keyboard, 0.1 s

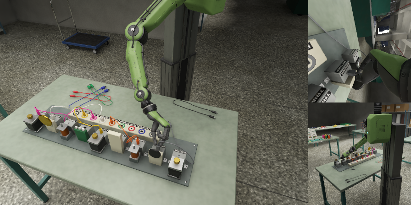R 13 678 508, -18 70 -69, 96 -1 -26, 1, tips 15 35 124, 16 58 126, 6 44 74, -10 40 66. Base. Camera 796, -1 66 75, 100 1 0

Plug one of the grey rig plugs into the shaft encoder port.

> f1 w1 x1 thumb 1 6 -1 index 2 -6 -2 middle 0 0 -2 ring 0 0 -2
